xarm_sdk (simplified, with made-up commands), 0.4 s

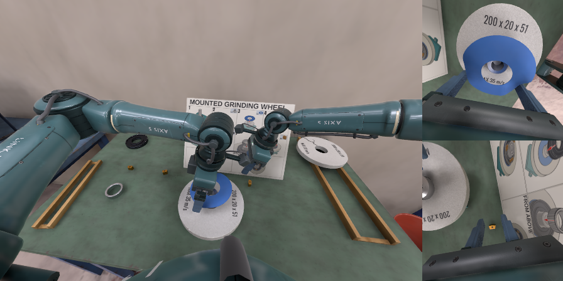R 481 -71 93, 1 30 -95, 100 -1 1, 36. L 346 67 131, 1 20 -98, -100 0 -1, 105. Base. Camera 115 9 496, 78 9 -62, 12 -99 0
right.set_servo_cartesian([481.2, -71.2, 92.8, 179.3, -17.3, 89.8])
right.set_gripper_position(277)
left.set_servo_cartesian([346.2, 67.4, 131.0, -179.2, 11.6, -90.1])
left.set_gripper_position(808)
base.move(0.0, 0.0, 0.0)

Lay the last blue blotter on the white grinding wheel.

right.set_servo_cartesian([481.2, -70.7, 93.2, 179.3, -17.3, 89.8])
left.set_servo_cartesian([344.0, 55.1, 120.3, -179.7, 11.6, -92.2])
left.set_gripper_position(785)
base.move(0.0, -0.1, 0.0)
